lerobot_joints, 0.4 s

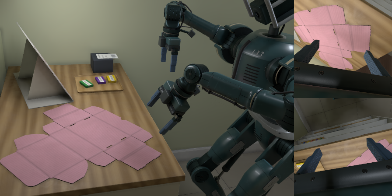R joints 113 42 -90 111 -68 98 -109, 390 -146 1012, 0 0 -100, 0 100 0, 110. L joints 96 52 -91 110 -99 64 -106, 520 152 937, 43 -30 -85, -13 91 -39, 110. Torso joints 300. Base. Camera 837 1043 1464, -27 -86 -44, -96 26 7
{"right_j1.pos": 113.3, "right_j2.pos": 41.7, "right_j3.pos": -90.2, "right_j4.pos": 110.9, "right_j5.pos": -68.1, "right_j6.pos": 97.7, "right_j7.pos": -109.2, "right_grip.pos": 100, "left_j1.pos": 96.5, "left_j2.pos": 51.6, "left_j3.pos": -90.9, "left_j4.pos": 110.1, "left_j5.pos": -98.6, "left_j6.pos": 63.8, "left_j7.pos": -106.0, "left_grip.pos": 100, "t1.pos": 299.8, "forward.pos": 0.0, "left.pos": 0.0, "turn_left.pos": 0.0}

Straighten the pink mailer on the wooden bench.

{"right_j1.pos": 113.3, "right_j2.pos": 41.7, "right_j3.pos": -90.2, "right_j4.pos": 111.0, "right_j5.pos": -68.2, "right_j6.pos": 97.6, "right_j7.pos": -109.2, "right_grip.pos": 100, "left_j1.pos": 95.7, "left_j2.pos": 50.1, "left_j3.pos": -89.9, "left_j4.pos": 110.1, "left_j5.pos": -108.8, "left_j6.pos": 74.6, "left_j7.pos": -114.0, "left_grip.pos": 100, "t1.pos": 301.0, "forward.pos": 0.0, "left.pos": -0.1, "turn_left.pos": 0.0}
